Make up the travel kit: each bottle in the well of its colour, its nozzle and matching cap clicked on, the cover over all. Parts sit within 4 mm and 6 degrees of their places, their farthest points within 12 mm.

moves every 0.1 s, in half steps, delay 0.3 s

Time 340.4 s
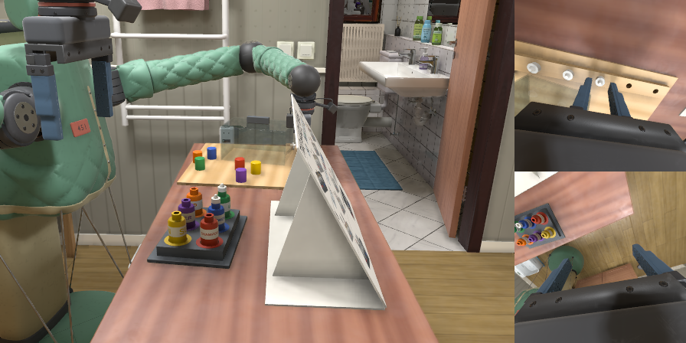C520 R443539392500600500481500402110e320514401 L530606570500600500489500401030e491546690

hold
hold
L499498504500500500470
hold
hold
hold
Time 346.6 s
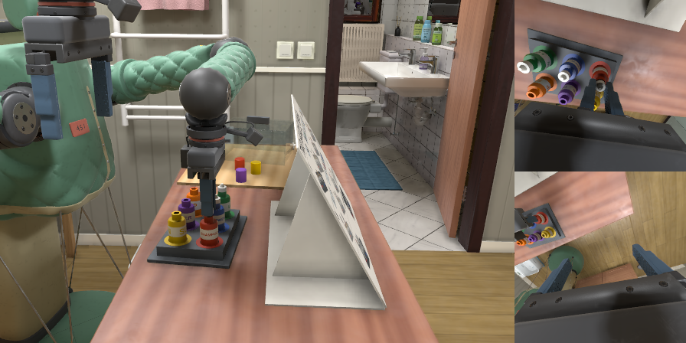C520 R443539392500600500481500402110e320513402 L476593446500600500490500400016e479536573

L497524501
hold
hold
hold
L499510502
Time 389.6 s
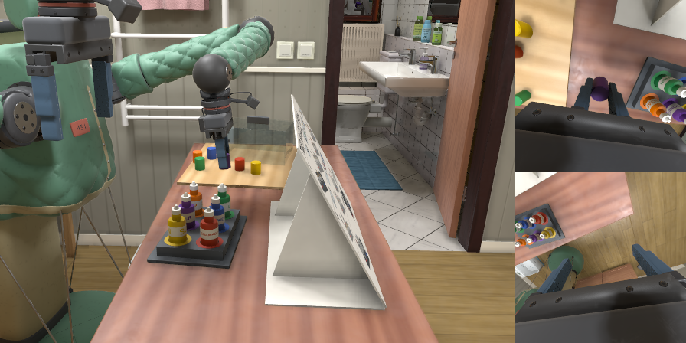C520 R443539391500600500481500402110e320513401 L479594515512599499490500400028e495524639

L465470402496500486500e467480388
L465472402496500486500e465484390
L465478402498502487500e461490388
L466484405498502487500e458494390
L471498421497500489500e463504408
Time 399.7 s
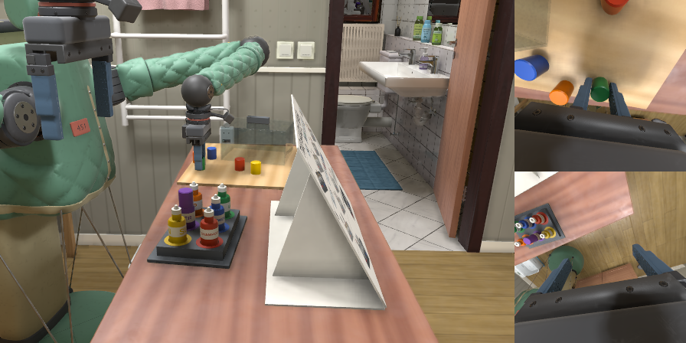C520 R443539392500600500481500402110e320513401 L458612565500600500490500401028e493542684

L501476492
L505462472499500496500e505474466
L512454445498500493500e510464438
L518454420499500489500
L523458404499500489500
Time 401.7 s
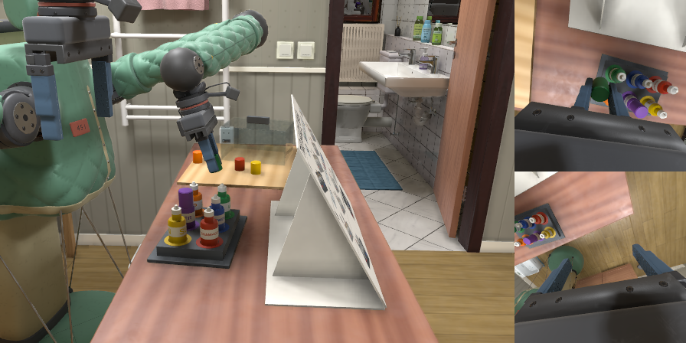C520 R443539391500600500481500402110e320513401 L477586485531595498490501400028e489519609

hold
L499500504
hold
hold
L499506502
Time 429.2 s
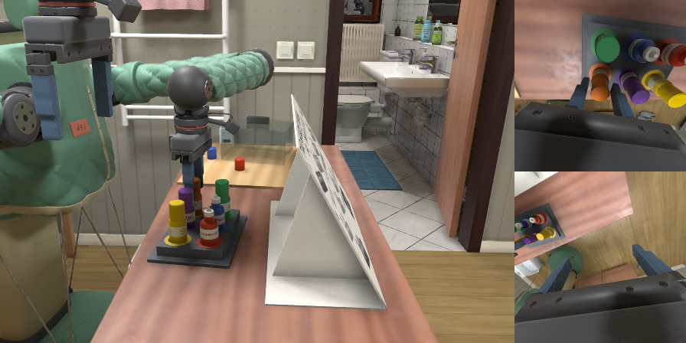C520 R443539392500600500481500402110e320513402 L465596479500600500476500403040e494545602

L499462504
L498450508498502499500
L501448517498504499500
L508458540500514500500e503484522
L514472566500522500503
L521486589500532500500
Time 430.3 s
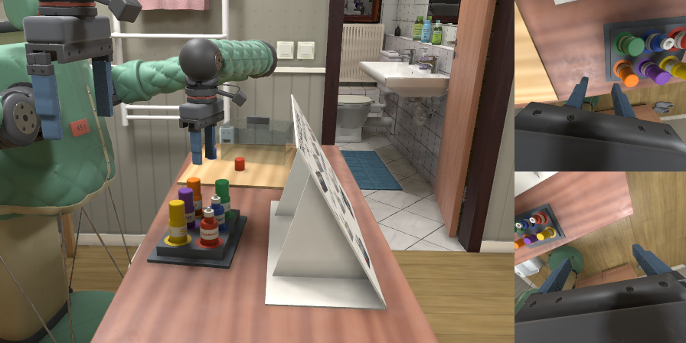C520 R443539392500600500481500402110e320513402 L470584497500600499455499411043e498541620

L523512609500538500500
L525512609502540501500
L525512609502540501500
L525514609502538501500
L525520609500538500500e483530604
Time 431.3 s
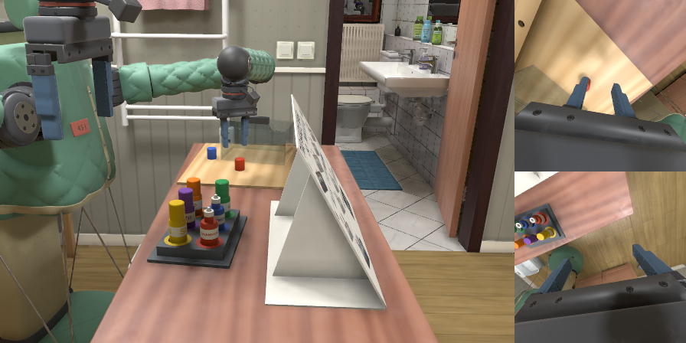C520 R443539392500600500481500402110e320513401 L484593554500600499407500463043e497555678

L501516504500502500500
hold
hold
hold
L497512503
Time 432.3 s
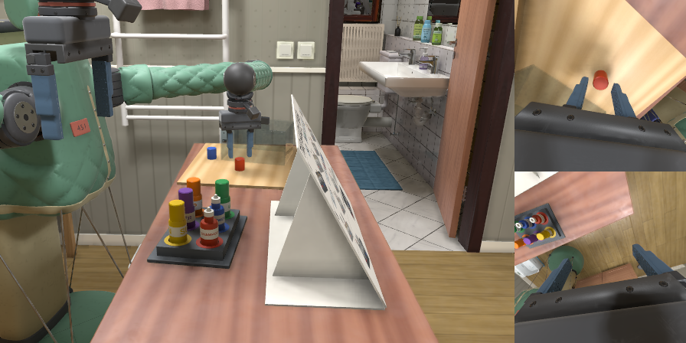C520 R443539392500600500481500402110e320513401 L486605564500600500403500476043e494563690

hold
hold
L499498502500498500460
L499498502500498500460
L497498501500500500460
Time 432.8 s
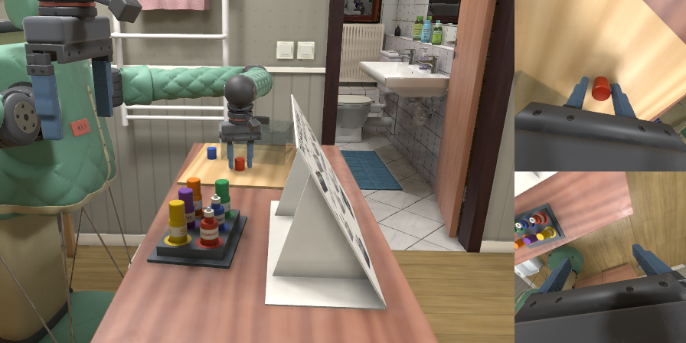C520 R443539392500600500481500402110e320513401 L486612564500600500403500476043e494567690

L497496503500500500472
L497494501
L499482497
L497466491498498499500
L494450467496492499500
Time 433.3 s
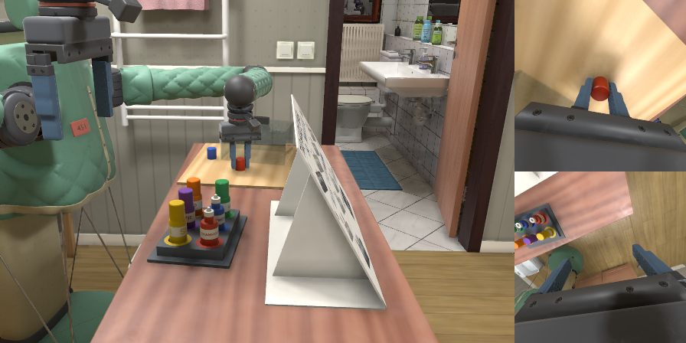C520 R443539392500600500481500402110e320513401 L486612564500600500403500475028e494567690

L492446441494484498500e520472439
L490448415493478496500e525468418
L488454401493476496500e525474403
L488462395490474497500e522480394
L487464393490472497500e519480397
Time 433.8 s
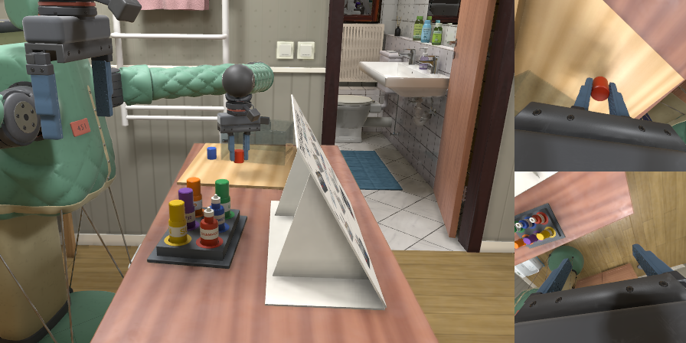C520 R443539392500600500481500402110e320513401 L486603557501600498405500469028e496563683

L487470393491472495500e515480391
L488474395492472493500e510482392
L489476393490472492500e505482394
L489474393490474492500
L489474393492474493500
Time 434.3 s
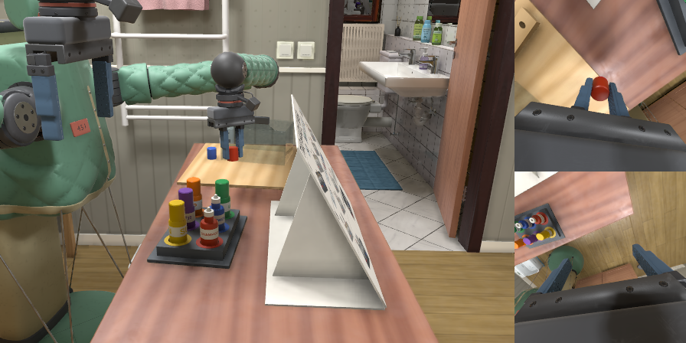C520 R443539392500600500481500402110e320513401 L483594529505600492415500447028e501555657

L489472393492472493500
L488474395492472493500
L490474396492472491500e480472393
L491474394494472492500
L489474393494472492500
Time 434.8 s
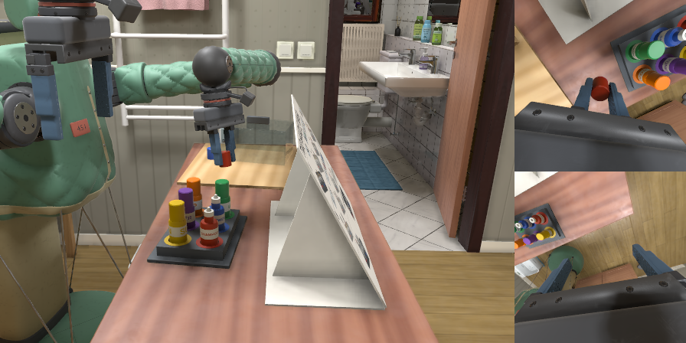C520 R443539391500600500481500402110e320513401 L480588500514598488431500427028e500549629

L488478395494474492500
L490480396493474489500e458480385
L490488396495472490500e451482385
L492496403495474490500e450492389
L492510422496480492500e456504408
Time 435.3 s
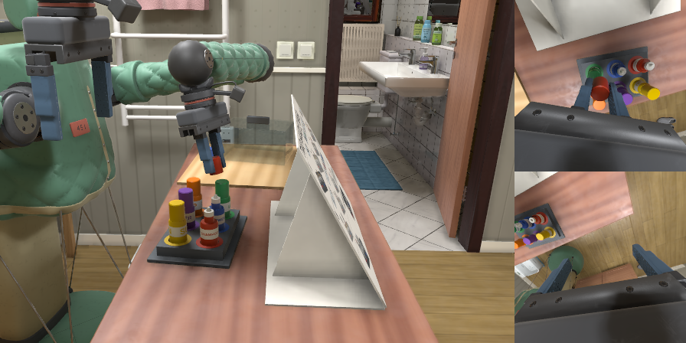C520 R443539391500600500481500402110e320513401 L478582475522597488450500414028e493541601

L494524441498484493500
L497528470
L499524489499496497500
L499514502
hold
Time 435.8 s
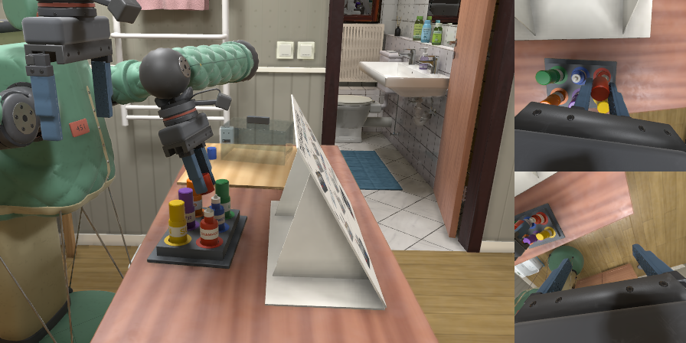C520 R443539391500600500481500402110e320513402 L475583449532594491470501405028e482538577

hold
hold
L499506502
L499512502497500501500
L499512502
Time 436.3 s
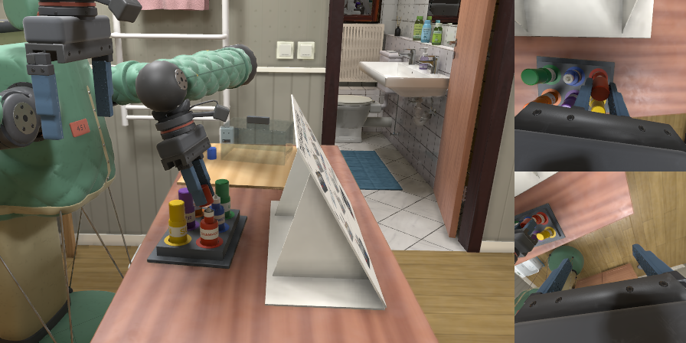C520 R443539392500600500481500402110e320513402 L475587446533594491473501404028e482540575

L499506502
L502502501
L504498499501500503500
L504498501504500512500
L501500503507500523500
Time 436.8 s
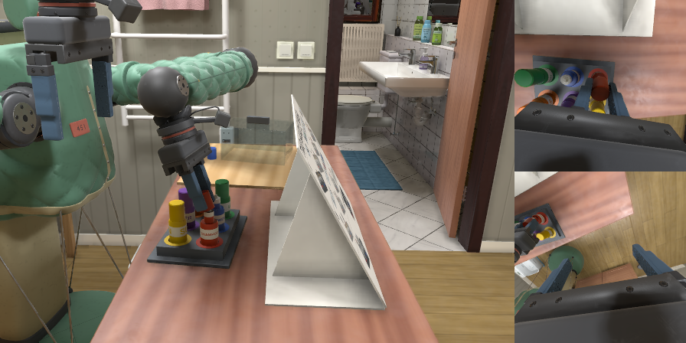C520 R443539392500600500481500402110e320513402 L475590446533594490473499404028e482542576

L501500503508500528500
L501500503507500530500
L499502502507500530500e490534472
L497504503508500528500
L497500503505500518500
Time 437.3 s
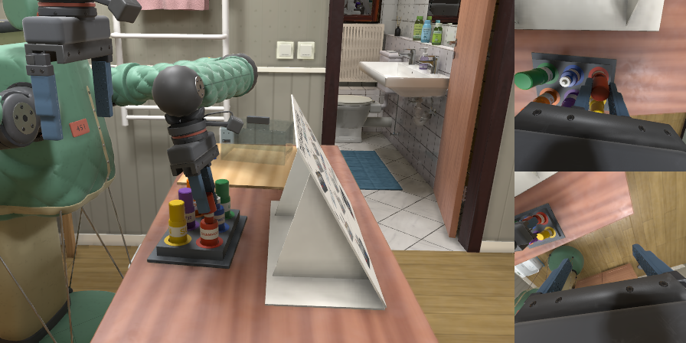C520 R443539392500600500481500402110e320513402 L477591446519598495473500404028e482547574

hold
hold
L497496501500500500500
hold
L497498501
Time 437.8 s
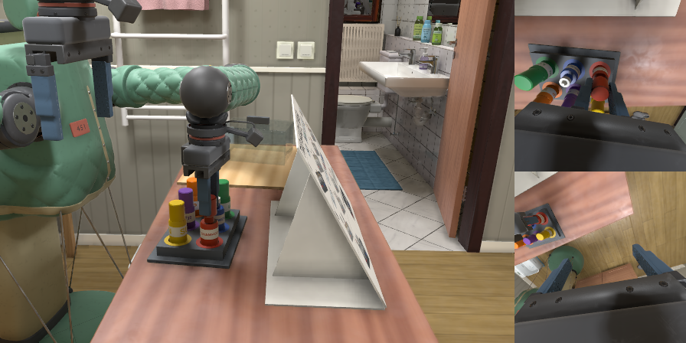C520 R443539391500600500481500402110e320513402 L477592446500600500473500404028e482552572

L499506504
L499516504
L499518504
L497514501
L497512501
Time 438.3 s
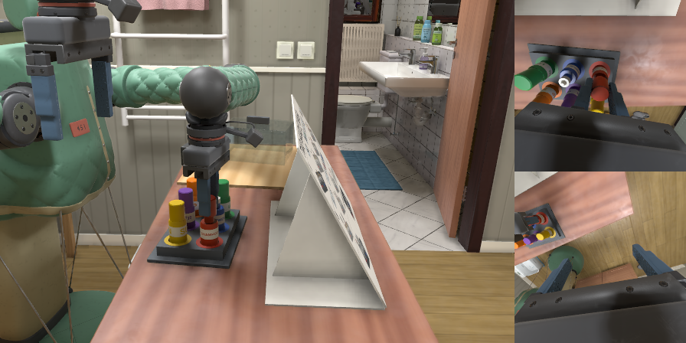C520 R443539391500600500481500402110e320513402 L477593446500600500473500404028e482553572

L497512501
L499516502
L499520502
L499522502
hold
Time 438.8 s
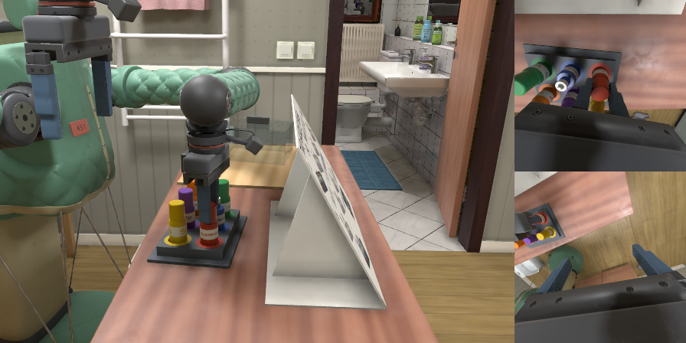C520 R443539392500600500481500402110e320513402 L476596446500600500473500404028e482555572

hold
L499510502
L497500501e493500489
L497498501
L497498503498500499512
hold
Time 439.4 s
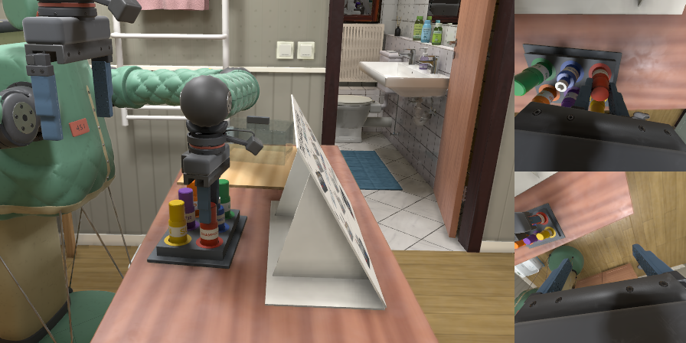C520 R443539391500600500481500402110e320513401 L477596446500600500473500404028e482555572

hold
hold
L499494502
L499478502
L497462503
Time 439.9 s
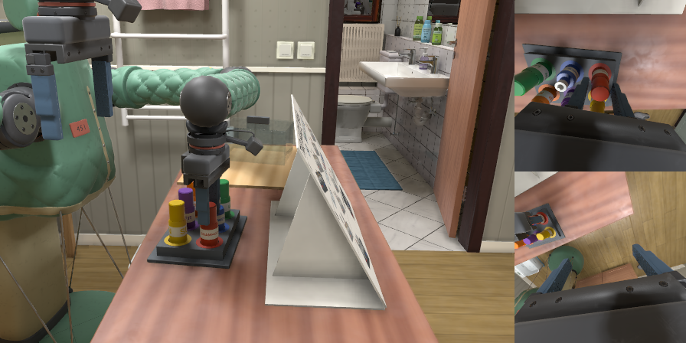C520 R443539392500600500481500402110e320513402 L476596446500600500473500404040e482554572

L496450505
L496448511
L496454532501498498500
L496468558499494497500e520486536
L494478584499492496500e532490563
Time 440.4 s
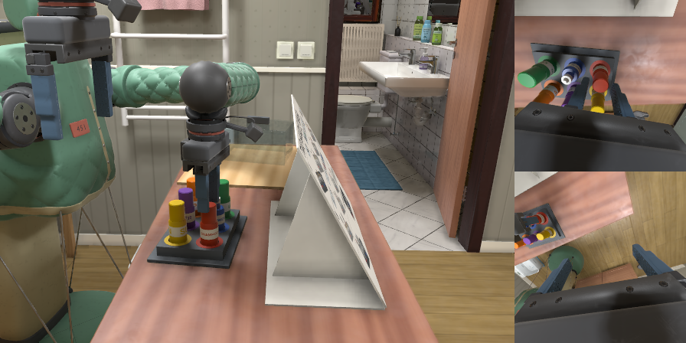C520 R443539392500600500481500402110e320513402 L476589446500600500473500404040e482551572

L492488603499490496503e538498578
L489498610500488494500e538504588
L489502612500488494500
L487506611499488496500
L489510612499488496500
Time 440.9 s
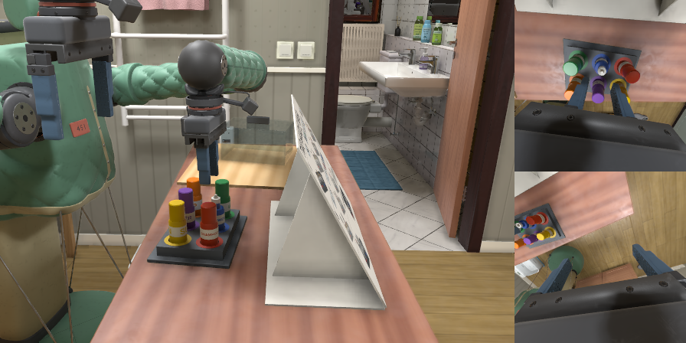C520 R443539392500600500481500402110e320513402 L475583465504600499479500402040e489547587

L489510610500488494500e523508585
L489510612502488494500e519506588
L488510614501488496500e515502589
L488510614501488496500e513506590
L489510612500490494500
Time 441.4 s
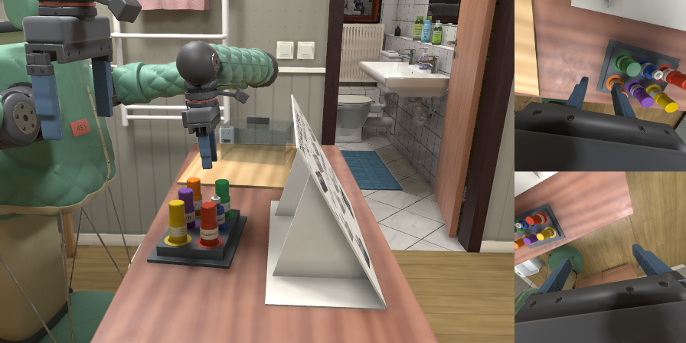C520 R443539392500600500481500402110e320513401 L473585494510599498490499400043e498547614

L488510614500488494500
L489510612502488494500
L489510610502488494500
L490512615502488494500
L490510615501488496500e489504597
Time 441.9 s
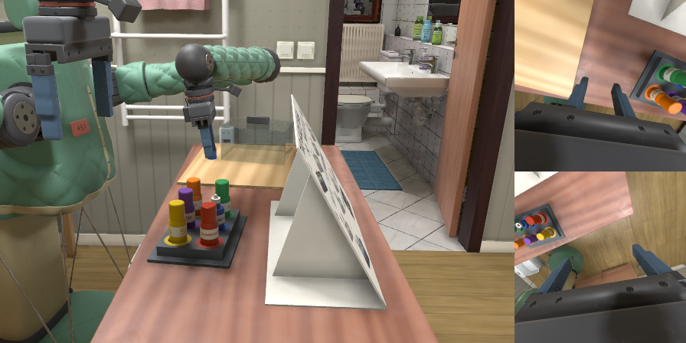C520 R443539392500600500481500402110e320513401 L470589523515599499501499400043e501548640

L489510612501488496500
L488510614502488494500e475478601
L488512614502488494500e466462609
L489510610502488494500e465476602
L489514612502488494500
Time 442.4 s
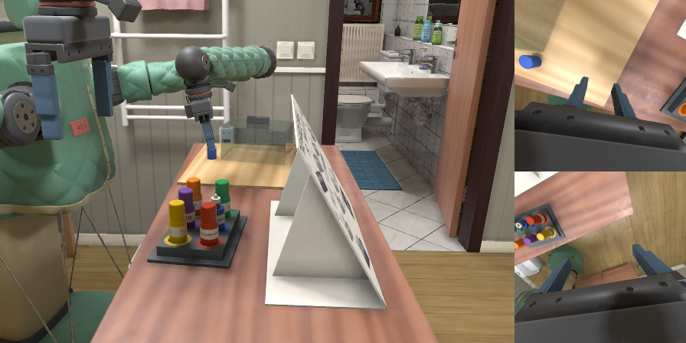C520 R443539392500600500481500402110e320513401 L467592553520598502511499401043e498549667

L490516606502490494500
L492520596501490496500
L492522575501492496500
L493522546
L495520522503498499500
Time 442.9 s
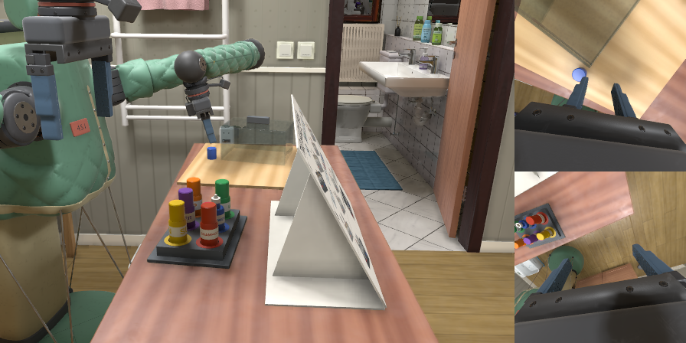C520 R443539392500600500481500402110e320513401 L465596581525597505521499402043e489545696

L498512508
hold
L499498504
hold
hold
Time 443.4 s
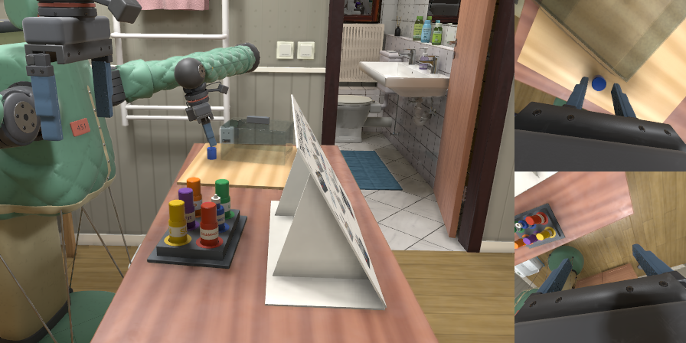C520 R443539391500600500481500402110e320513401 L464602590527596507524500403043e484549707

hold
L498498499
hold
hold
L499498502
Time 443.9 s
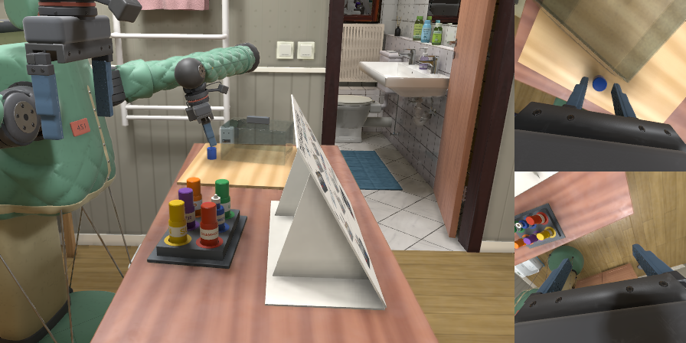C520 R443539392500600500481500402110e320513401 L464602590527596507524500403043e484549707

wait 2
L497508501
L497518501
L497526501
L499524504e503514497
L499520504e503510499
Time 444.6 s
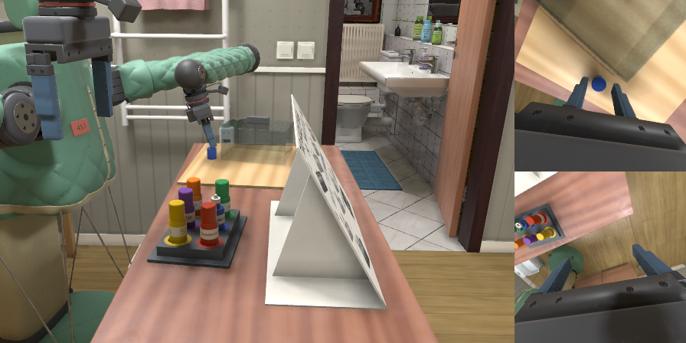C520 R443539392500600500481500402110e320513401 L464603590527596507524500403043e484550707

L499510502498500499500
hold
hold
L497498501500500500460
L497498501500500500460
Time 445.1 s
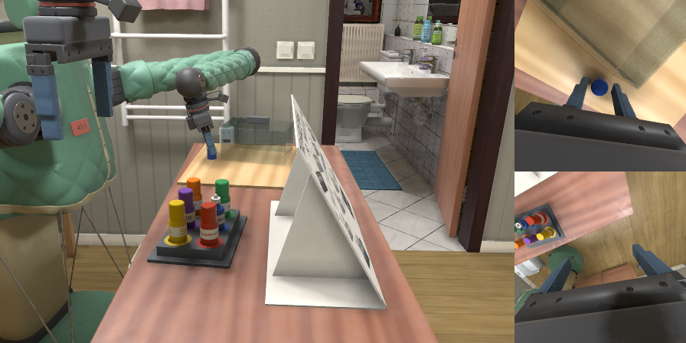C520 R443539392500600500481500402110e320513401 L464608590527596506524500403043e485553707

L497498501500500500461
hold
L499494504
L499480502
L498460499
